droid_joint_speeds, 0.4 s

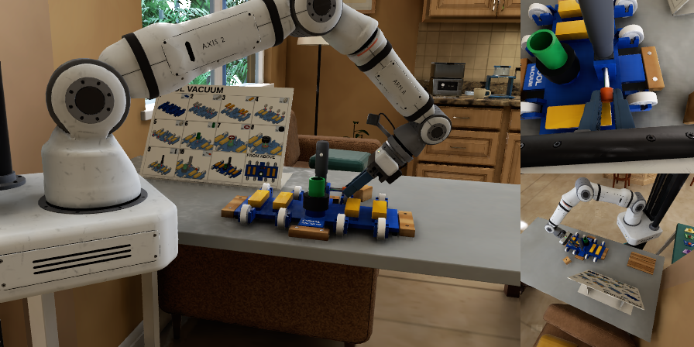R joints 7 63 69 25 87 -153, 617 30 881, -51 48 -71, 69 73 -1, 14. Torso joints 534. Base. Camera -60 -752 1169, 48 84 -24, 87 -49 2

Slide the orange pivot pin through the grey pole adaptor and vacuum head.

[-0.02, -0.04, 0.10, 0.01, -0.05, -0.01, 0.94, 0.000, 0.000, 0.000, 0.000]
